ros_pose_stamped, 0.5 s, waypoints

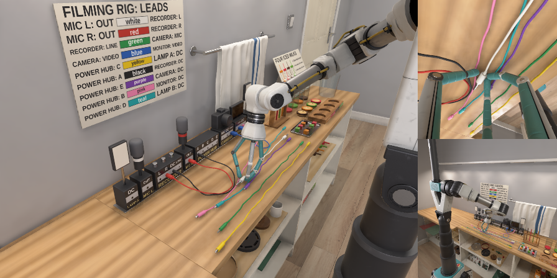R 425 -195 13, -4 26 -97, -100 0 4, 14, tips 0 -27 198, 6 3 200, -6 3 200. Base. Camera 48 555 600, 52 -72 -46, -81 -59 0
pose: {position: {x: 0.4255, y: -0.1946, z: 0.0133}, orientation: {x: -0.699, y: 0.703, z: 0.106, w: 0.077}}
gripper: {position: 0.0140}
thumb: {thumb_x: 0.0000, thumb_y: -0.0270, thumb_z: 0.1985}
index: {index_x: 0.0057, index_y: 0.0027, index_z: 0.1996}
middle: {middle_x: -0.0061, middle_y: 0.0031, middle_z: 0.1996}
base: {forward: 0.0000, left: 0.0000, turn_left: 0.000}

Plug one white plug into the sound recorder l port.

pose: {position: {x: 0.4232, y: -0.1914, z: 0.0093}, orientation: {x: -0.700, y: 0.702, z: 0.110, w: 0.074}}
gripper: {position: 0.0151}
thumb: {thumb_x: 0.0000, thumb_y: -0.0285, thumb_z: 0.1996}
index: {index_x: 0.0054, index_y: 0.0047, index_z: 0.1995}
middle: {middle_x: -0.0056, middle_y: 0.0032, middle_z: 0.1994}
base: {forward: 0.0000, left: 0.0005, turn_left: 0.000}
